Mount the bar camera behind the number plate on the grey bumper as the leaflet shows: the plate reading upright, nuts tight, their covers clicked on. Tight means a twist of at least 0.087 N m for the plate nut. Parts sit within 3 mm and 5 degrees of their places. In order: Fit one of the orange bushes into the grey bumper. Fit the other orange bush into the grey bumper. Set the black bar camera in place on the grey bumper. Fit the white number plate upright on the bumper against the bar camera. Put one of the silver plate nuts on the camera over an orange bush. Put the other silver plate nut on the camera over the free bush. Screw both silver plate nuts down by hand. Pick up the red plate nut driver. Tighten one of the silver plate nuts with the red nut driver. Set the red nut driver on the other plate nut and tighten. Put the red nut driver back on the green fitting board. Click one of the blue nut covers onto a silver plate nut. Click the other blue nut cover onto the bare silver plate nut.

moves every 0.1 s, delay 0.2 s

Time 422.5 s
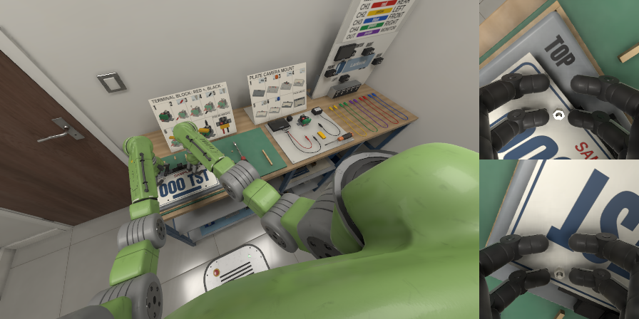C556 R453679354507600495449500414016t519484630i518516631m482517631r482483631e501611301 L403680340492600502524500597017t518517630i518484631m482483630r482517630e434625266

R501499508500441500500
R499499508501440500500
R497500507501440501500
R495500505500440501500
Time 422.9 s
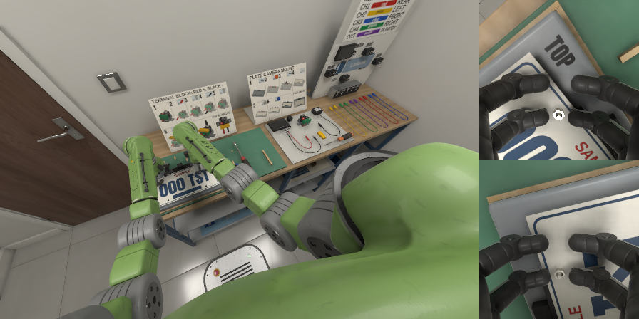C556 R453679358509600502531499405016t519484630i518516631m482517631r482483631e501615301 L403680340492600502524500597017t518517630i518484631m482483630r482517630e434625266

R495500504500444500500t500503500i500497500m500497500r500503500
R496501502501464500500t500505500i500495500m500495500r500505500
R499502500501486500500i500495500m500495500
Rt500504500i500495500m500495500r500505500
